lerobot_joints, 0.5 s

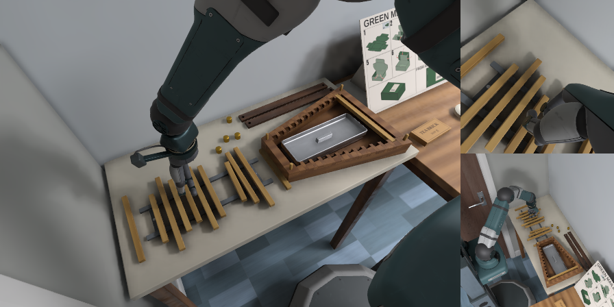R joints -34 51 91 34 42, 482 328 60, -56 10 -82, 82 -8 -57, 0, tips 34 62 109, 20 42 64, 5 43 114. Torso joints 686. Base. Camera 142 357 594, 58 -25 -78, -49 -87 -9
{"j1.pos": -34.2, "j2.pos": 51.3, "j3.pos": 91.0, "j4.pos": 34.4, "j5.pos": 41.5, "grip.pos": 0, "thumb_x.pos": 34.0, "thumb_y.pos": 61.9, "thumb_z.pos": 108.9, "index_x.pos": 20.4, "index_y.pos": 42.2, "index_z.pos": 63.9, "middle_x.pos": 5.0, "middle_y.pos": 43.0, "middle_z.pos": 113.8, "t1.pos": 686.0, "forward.pos": 0.0, "left.pos": 0.0, "turn_left.pos": 0.0}

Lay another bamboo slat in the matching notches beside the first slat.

{"j1.pos": -38.6, "j2.pos": 56.8, "j3.pos": 80.9, "j4.pos": 38.8, "j5.pos": 46.6, "grip.pos": 0, "thumb_x.pos": 33.6, "thumb_y.pos": 62.4, "thumb_z.pos": 108.7, "index_x.pos": 20.3, "index_y.pos": 41.5, "index_z.pos": 63.6, "middle_x.pos": 5.0, "middle_y.pos": 42.9, "middle_z.pos": 113.8, "t1.pos": 686.0, "forward.pos": 0.0, "left.pos": 0.0, "turn_left.pos": 0.0}
